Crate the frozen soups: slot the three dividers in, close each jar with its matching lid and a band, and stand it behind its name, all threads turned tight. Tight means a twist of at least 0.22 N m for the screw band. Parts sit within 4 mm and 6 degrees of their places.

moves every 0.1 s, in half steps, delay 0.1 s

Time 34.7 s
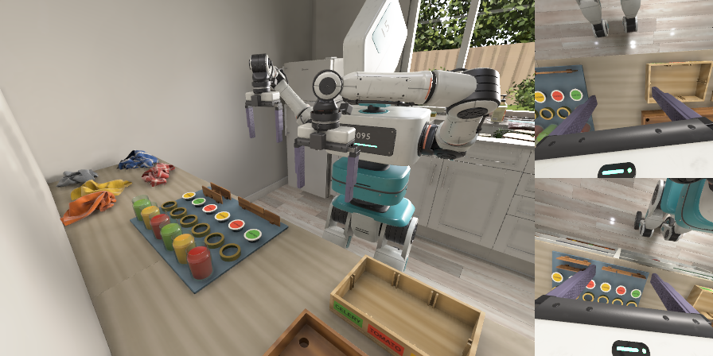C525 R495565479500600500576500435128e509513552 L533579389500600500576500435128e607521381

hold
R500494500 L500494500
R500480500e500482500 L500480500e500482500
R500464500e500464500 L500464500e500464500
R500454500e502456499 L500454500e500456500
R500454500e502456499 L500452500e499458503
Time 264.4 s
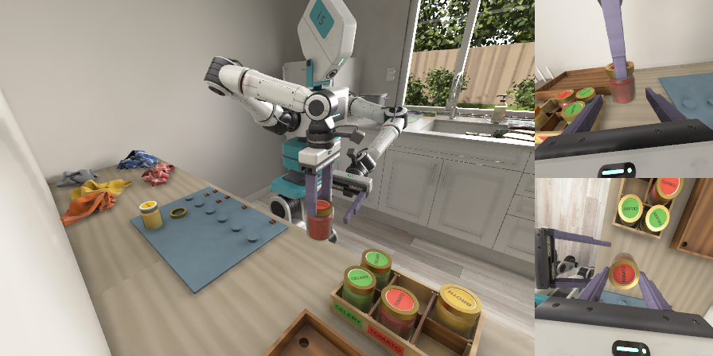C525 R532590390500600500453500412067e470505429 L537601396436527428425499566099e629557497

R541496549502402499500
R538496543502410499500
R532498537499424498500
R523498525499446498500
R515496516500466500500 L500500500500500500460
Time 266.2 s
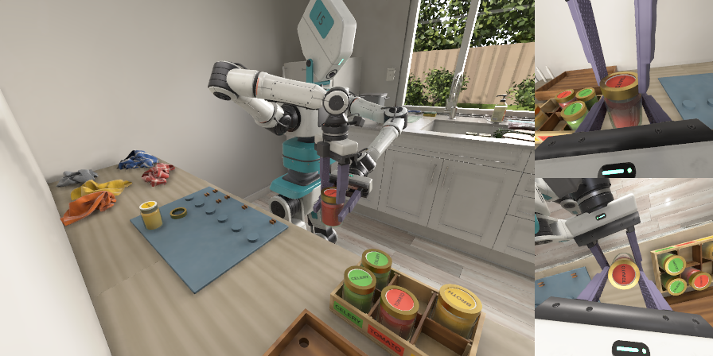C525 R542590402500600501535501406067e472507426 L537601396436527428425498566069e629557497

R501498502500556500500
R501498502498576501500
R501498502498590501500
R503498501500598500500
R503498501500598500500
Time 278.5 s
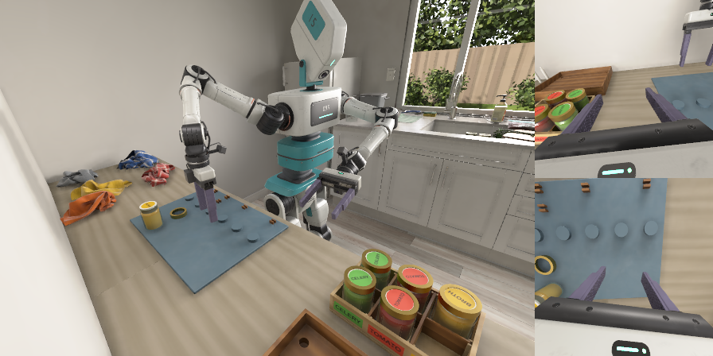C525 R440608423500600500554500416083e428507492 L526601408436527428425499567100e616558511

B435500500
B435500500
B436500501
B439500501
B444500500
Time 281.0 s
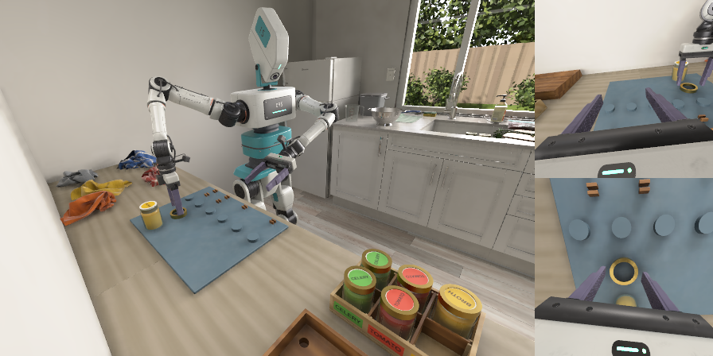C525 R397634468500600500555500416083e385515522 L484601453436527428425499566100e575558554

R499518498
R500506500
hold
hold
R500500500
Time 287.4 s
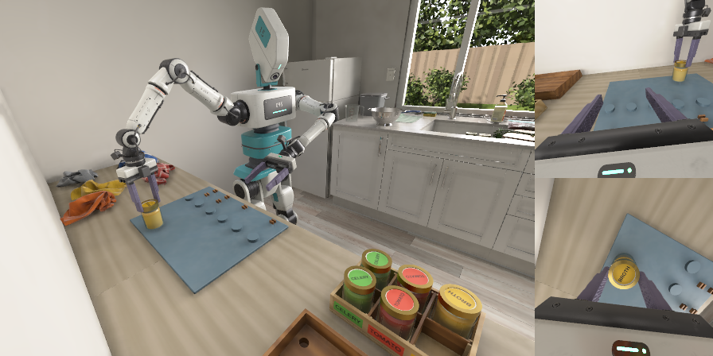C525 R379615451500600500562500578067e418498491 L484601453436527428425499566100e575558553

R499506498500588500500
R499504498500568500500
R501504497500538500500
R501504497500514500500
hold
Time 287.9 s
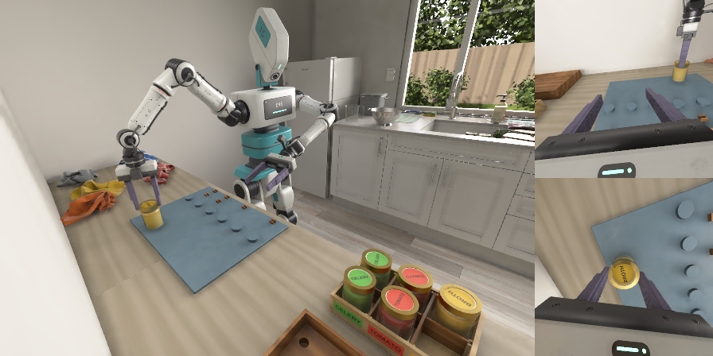C525 R379615450500600500596500528067e423500487 L484601453436527428425499566100e575558553

hold
R502492499500486500500
R506480498500470500500
R520466496498450501500
R543460496498432501500
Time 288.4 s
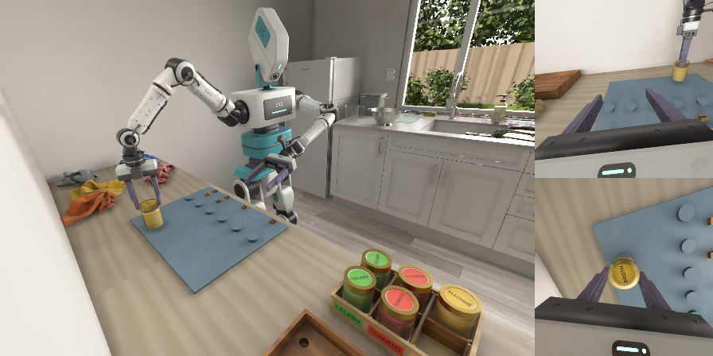C525 R381612450500600500588500548067e423496490 L484601453436527428425499566100e575558553

R572462493500414500500
R593470489500402500500
R599474489500400500500
R601476490499398498500e493474542
R601476490499398498500e468484545
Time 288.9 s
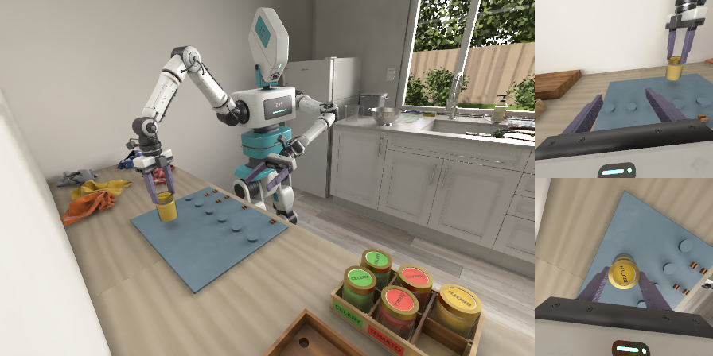C525 R402605448499600500525500597067e427487499 L484601453436527428425499566100e575558554

R601476490499398498500e451498541
R601476490501398497500e431518533
R601476490499398498500e416540520
R599476489499398498500e413562502
R598474487499398498500e438564479
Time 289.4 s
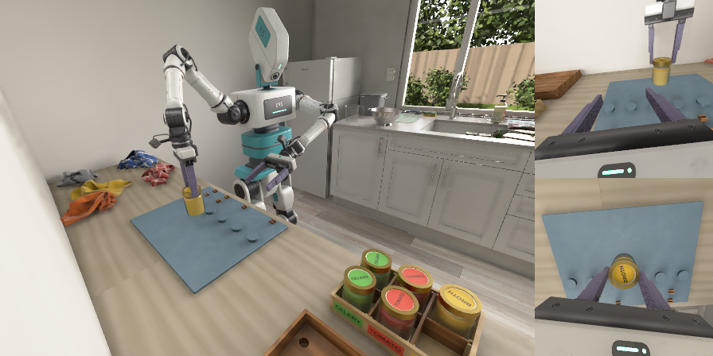C525 R431599445500600500432499573067e409494506 L484601453436527428425499566100e575558554

R600476486497398499500e475548465
R603476488497398499500e500534455
R601476490499398498500e514530449
R601476490501398497500
R597478496499398498500
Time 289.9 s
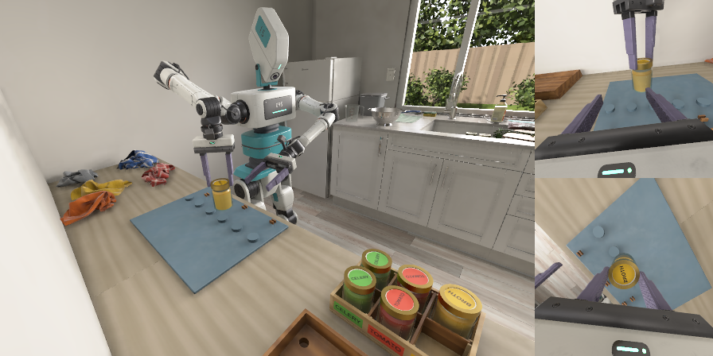C525 R458593442499600500402499482067e410504492 L484601453436527428425499566100e575558553

R590480505499398498500
R574486525499398498500
R558492539499396498500
R549494549501396497500
R546496551502400499500
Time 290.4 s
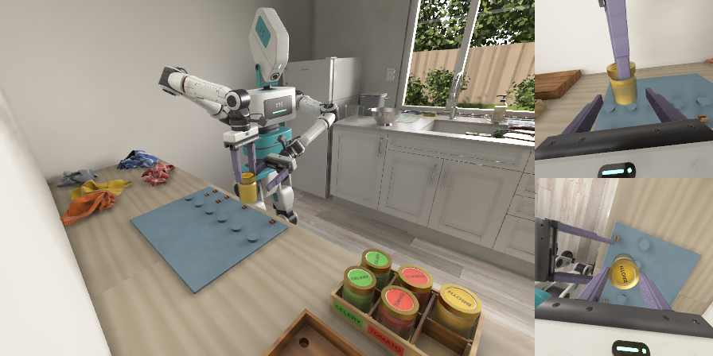C525 R479590448500600499462499408067e415507485 L484601453436527428425499566100e575558553

R542498548500408500500
R536496542500420500500
R525496531502442499500
R515498518502464499500 L500500500500500500460
R507500508500484500500 L500500500500500500460
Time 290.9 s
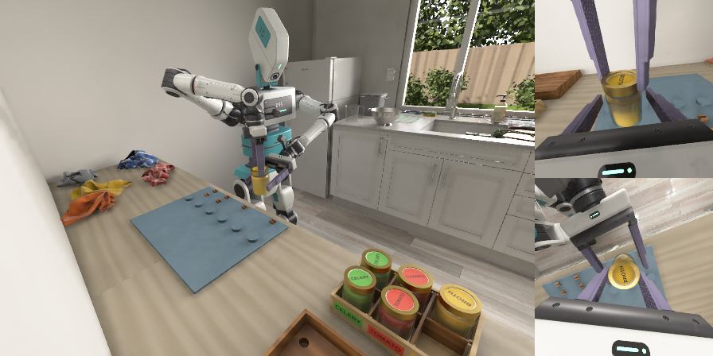C525 R489589459500600500536500407067e418508483 L484601453436527428425499566100e575558553

L500500500500500500460
L498500501500500500460
L500500500500500500460
L502500499500500500490
L502498499500500500490
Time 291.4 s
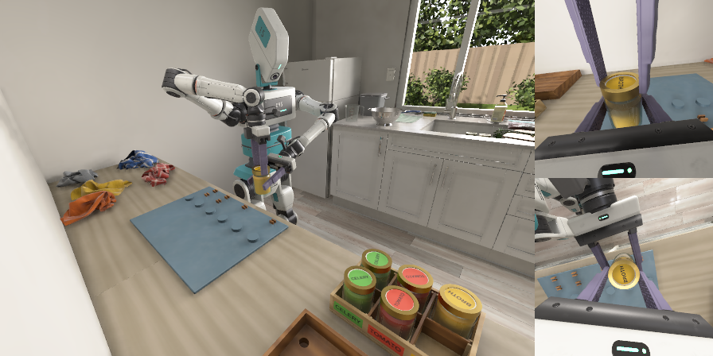C525 R489590459500600500537499407067e419508483 L484601453435527428425499567069e575558553

L502498499500500500490
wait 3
R499498503500526500500
R499498503500556500500
R499498503502578499500
R501500502502592499500
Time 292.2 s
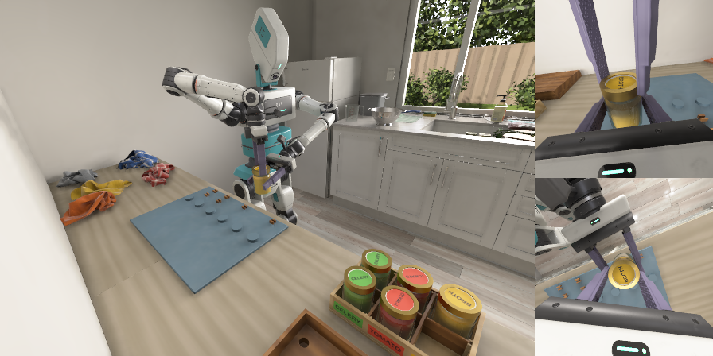C525 R489590459500600499510499400067e419505484 L484601453435527429426499567069e575558553

R501500502500598500500
R499498503500600500500
R500498504500600500500
R501498502500600500500e514480509
R501500502503598501500e506498498
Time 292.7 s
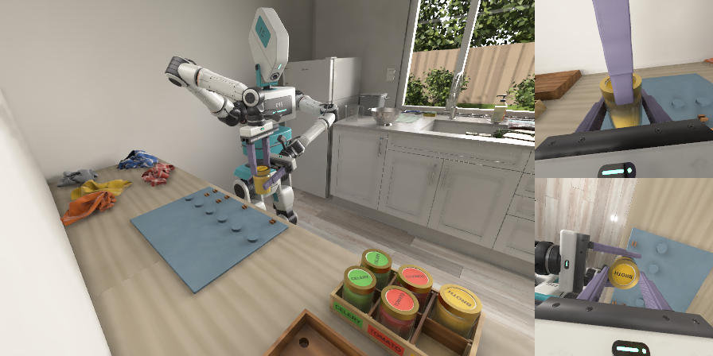C525 R489590460501600499425500434067e424497488 L484601453435527428426499567069e576559554

R501500502502598499500e504498500
R501500502500598500500e503498501 L500500500
R501498502500598500500e499504496
R501498502502598499500e502500499
R500500500502596499500e502500499
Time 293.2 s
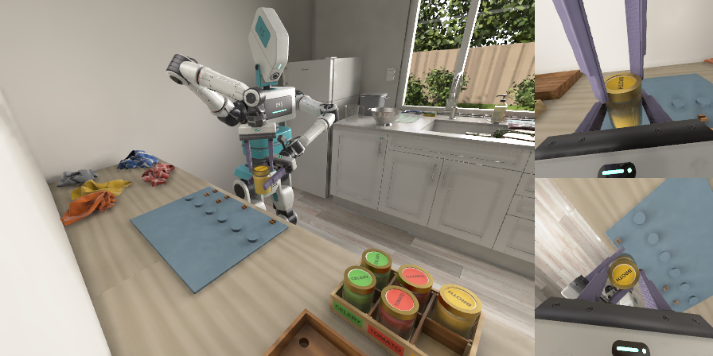C525 R489590460500600499402501522067e424497488 L484601453435527428425499567069e575558554

R501498502500584500500e504498500
R501498502500570500500e504498500
R501498502500550500500e499504496
R500500500500532500500
R497500499499518498500
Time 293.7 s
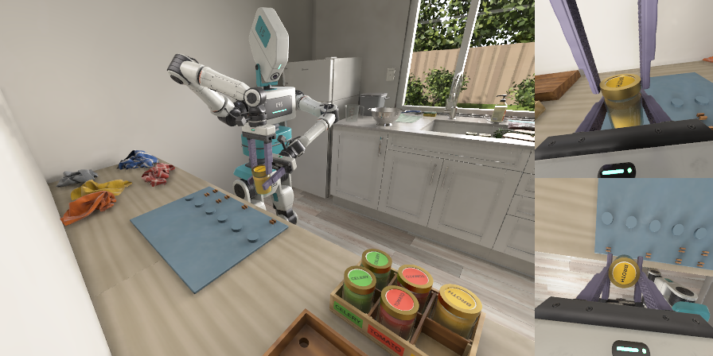C525 R490590460500600500434500575068e425497488 L483601453435527429426500567068e575559554

hold
hold
hold
R500500500500516500500
R500500500500532500500e502500499
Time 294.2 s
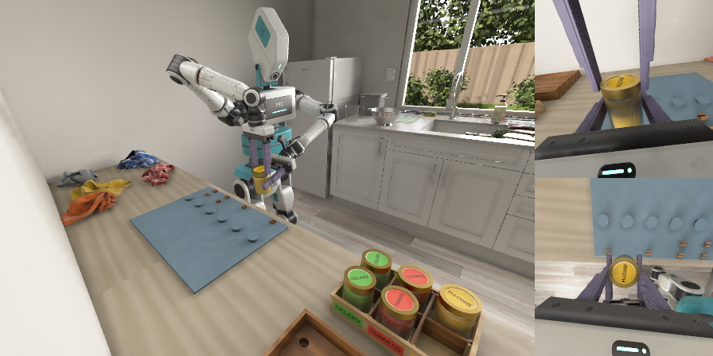C525 R490590460500600500439500580068e425497488 L483601453435527429426500567068e575559554

R500500500500526500500
hold
hold
hold
B502500500
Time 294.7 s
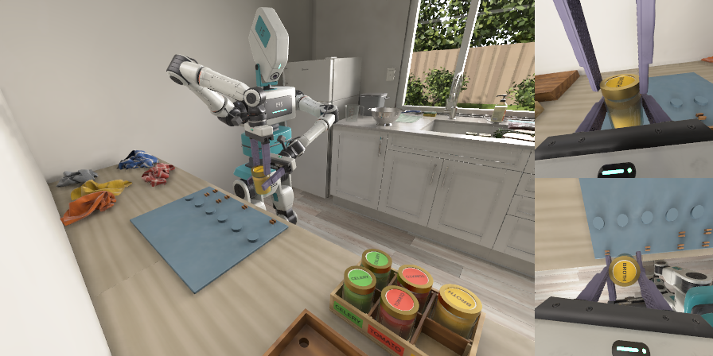C525 R490590460501600500450500586068e424498488 L483601453434527430427499568068e575560554

B508500500
B517500500
B526500500
B534500500
B541500500
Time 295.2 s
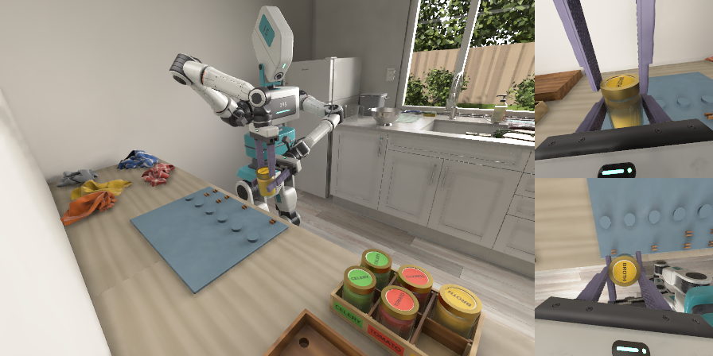C525 R499590450501600500450500586068e432498480 L492601444434527430427499568068e583559546

B547500499
B553500499
B558500500
B562500500
B565500499
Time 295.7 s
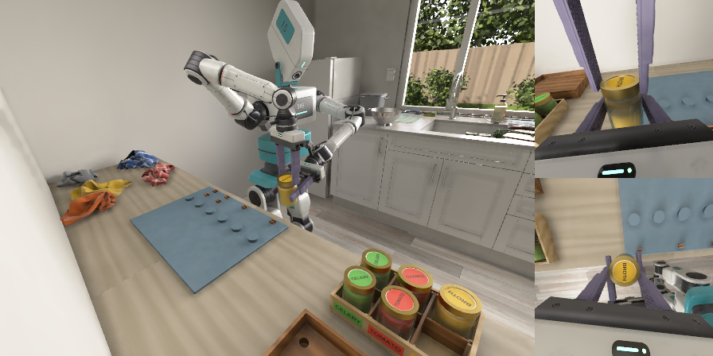C525 R518590430501600500450500587068e453498458 L511601423434527430427499568068e604559524

B568500499
B568500500
B568500500
B567500500
B564500499
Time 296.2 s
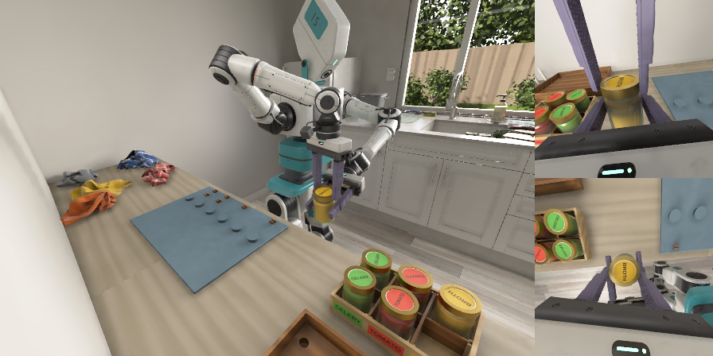C525 R544590402501600500450500587068e479498430 L537601396434527430427499568068e630559496

B560500499
B556500500
B551500500
B545500500
B537500500
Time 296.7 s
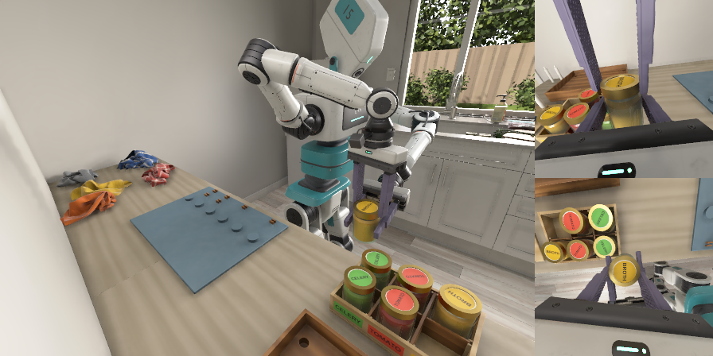C525 R565590380501600500450500587068e499498408 L558601373434527430427499569068e651559474

B530500500
B522500499
B513500499
B505500500
hold
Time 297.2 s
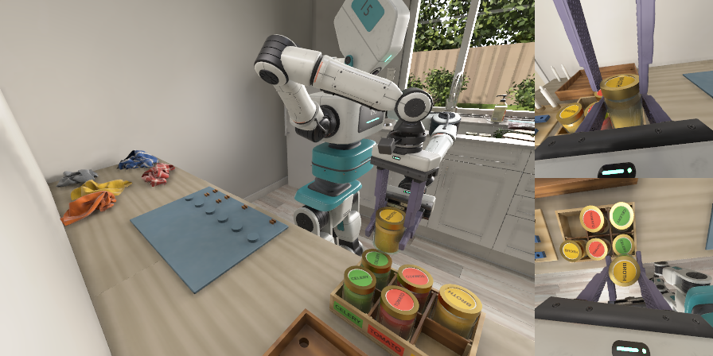C525 R572590372501600500450500587068e506498401 L565601366434527430427499569068e658559466

hold
hold
hold
hold
hold
R500498500500500500500 L500500500500500500500
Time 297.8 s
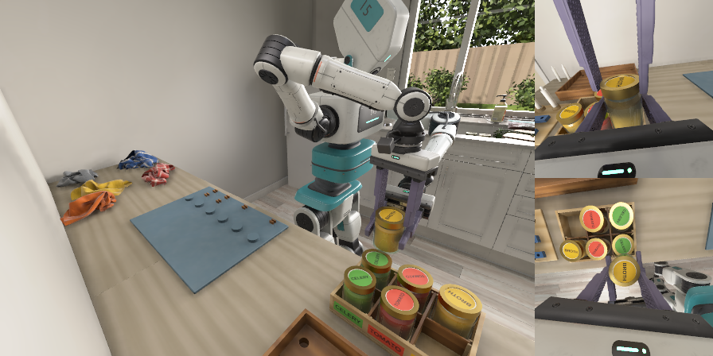C525 R572590373501600500450500587068e506498401 L565601366434527430427499569068e658559466

hold
hold
hold
L500500500500500500531
R498496501499500503500
hold
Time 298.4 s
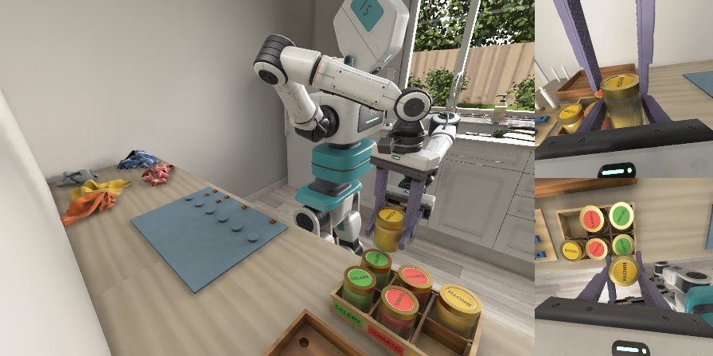C525 R572590373500600500450500587068e507497401 L565601366434527430427499569087e658560466

R500496500 L501500502
R497486497500494500500 L499500503
R489476489500484500500
R477480475500462500500
R460492460500438500500
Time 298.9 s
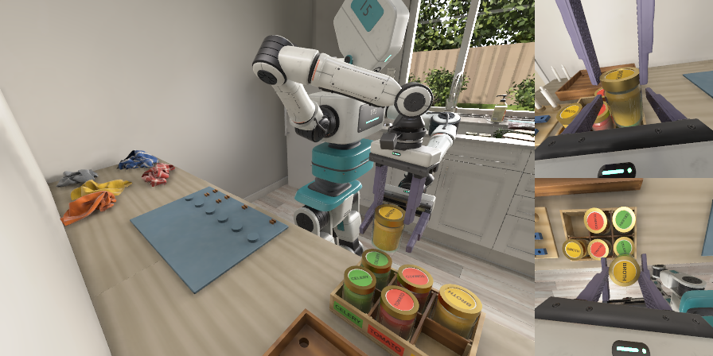C525 R568586369500600500433500574068e504499401 L565601366434527430427499569099e658560466

R446498446500420500500
R441498437500408500500
R450498434498402501500
R468498431498400501500
R501496426498400501500
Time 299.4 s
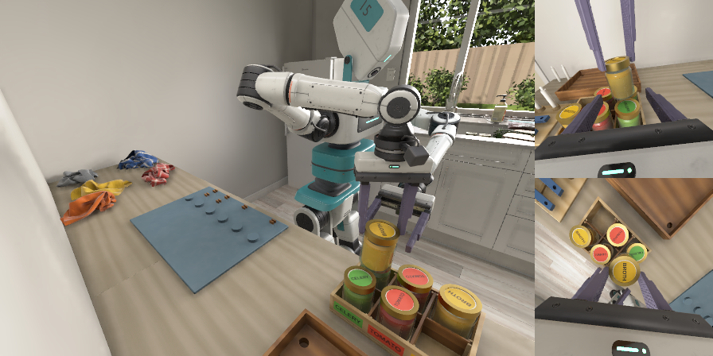C525 R556587352500600501400500503068e495512396 L565601366434527430427499569099e658560466

R532496423498400501500
R547496422498400501500
R551498422497400499500
R551498422497400499500
R550496425497402499500
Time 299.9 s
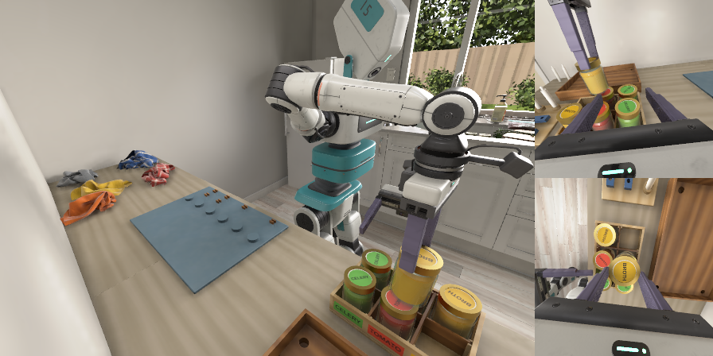C525 R567587331499600501440500420068e516513385 L565601366434527430427499569099e658560466

R546496432497414499500
R538496444497428499500
R528496461497450499500
R516496476498470501500
R509496490500484500500
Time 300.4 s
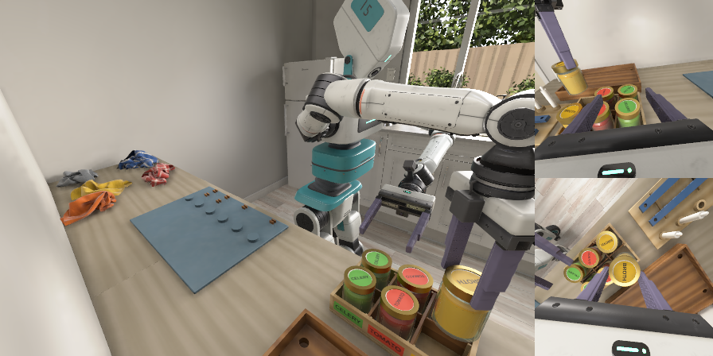C525 R575587317499600500495500400068e534518380 L565601366434527430427499569099e658560466

hold
hold
hold
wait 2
R491504506498500494500
R485516510497500493500
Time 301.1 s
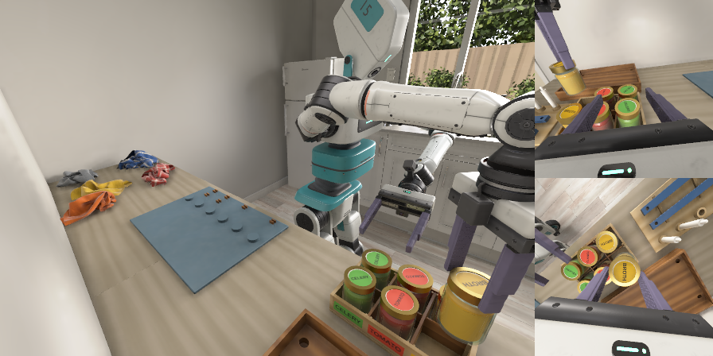C525 R576587317500600500497500400068e532518380 L565601366434527430427499569099e658560466

R487544510500500494500
R494570507e475532491
R499586503e486536491
R500584500
R501568502
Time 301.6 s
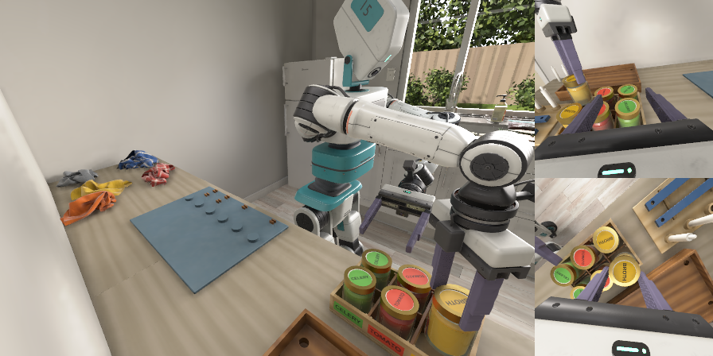C525 R573605319503600499497500400068e526525378 L565601366434527430427499569099e658560466

R501552502499500498500
R500536500e506506498
R500524500500500500510e510502498
R502510499e506500500
Re500502500
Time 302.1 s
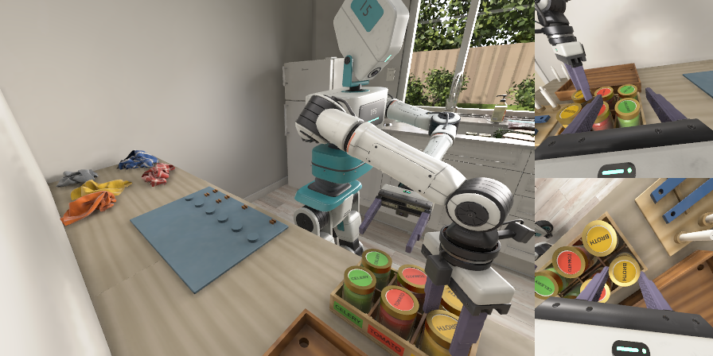C525 R573616319504600499497499400068e528527377 L565601366434527430427499569099e658560466

hold
R498504501
hold
hold
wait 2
R500482500 L508496510
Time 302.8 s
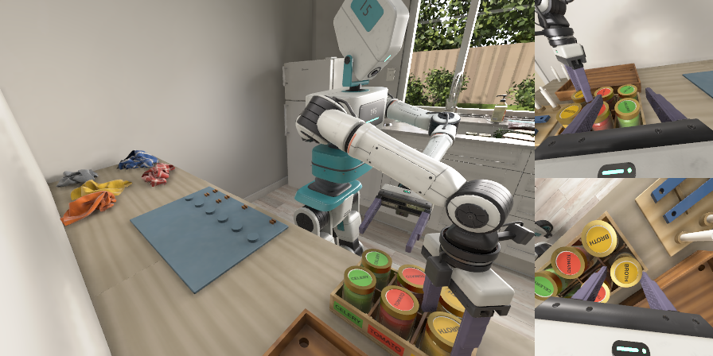C525 R573617319504600499497500400078e528528377 L565601366434527430427499569099e658560466

R497460503501500504500 L519492521
R490434519500500506500 L527488530
R480418536500500506540 L531484535
R468420556501500504540 L532484537
R464434566501500502540 L531486535
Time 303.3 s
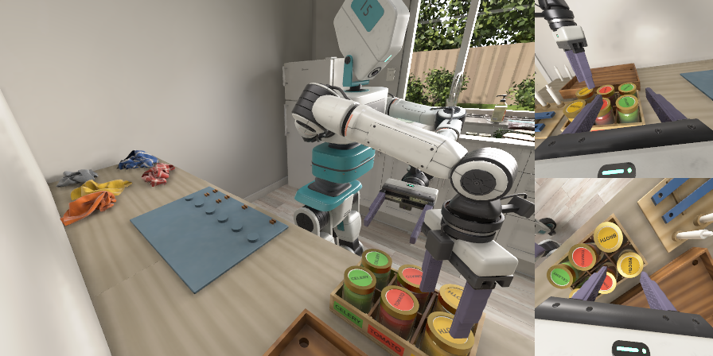C525 R570601324500600499497500400078e520518382 L571598373434527430427499569099e667554471

R472454554500500500540 L526488528
R482472535502500499536 L519490521
R490490517 L511496511
R498498505
hold
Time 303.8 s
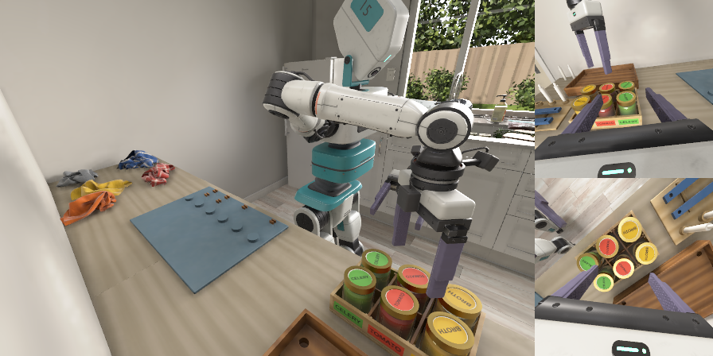C525 R564592335501600500497500400123e510515386 L577596379434527430427499569099e672551474

hold
hold
hold
R506508489500500500460
R515520477500500500460
R524534463500500500460
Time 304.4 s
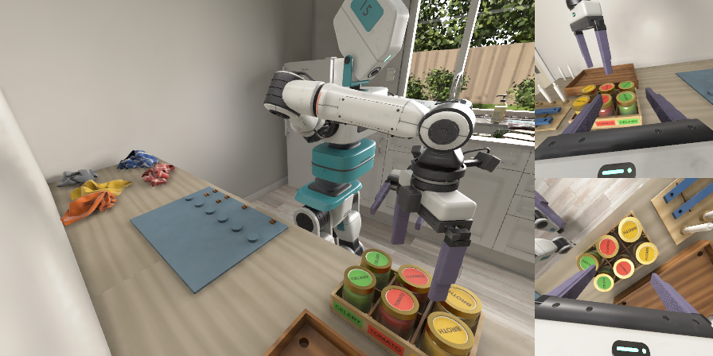C525 R566594333500600500497500400128e513516385 L576596379434527430427499569099e672551474

R531546449
R534550446498500501464
R533546448
R525534460
R516522474
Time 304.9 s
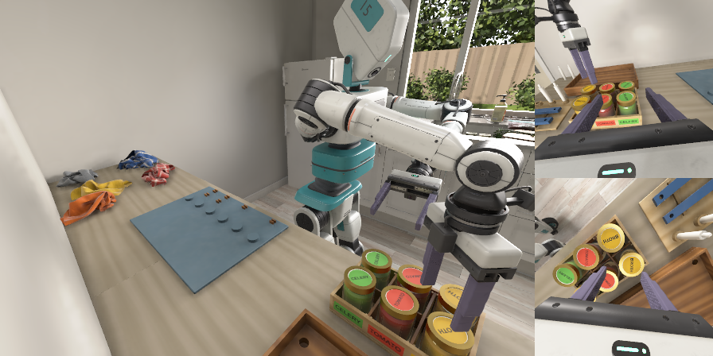C525 R574605320500600500497500400080e531523379 L577596379434527430427499569099e672551474

R508510486
hold
hold
hold
R498510501
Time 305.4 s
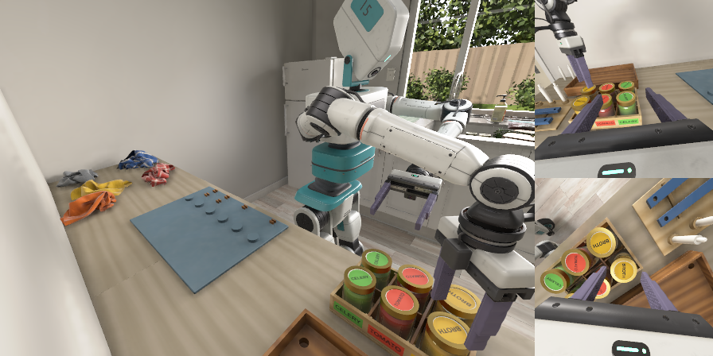C525 R575607318500600500497500400080e533524378 L576596379434527430427499569099e672551474

R497520499
R497530499
R500534500
R500530500
R500520500500500500483
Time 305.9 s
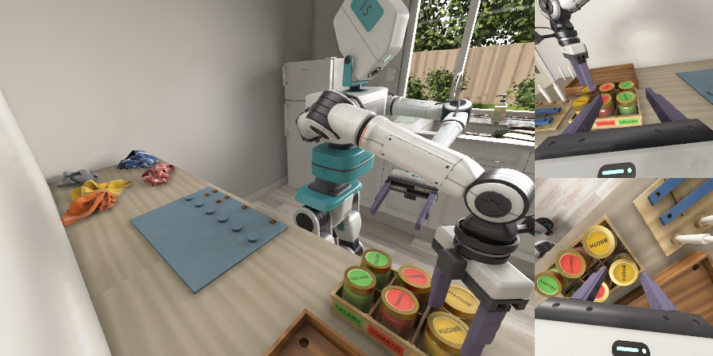C525 R575614318500600500497500400080e533527377 L576596379434527430427499569099e672551474

R500510500
hold
R500502500
hold
R500500500
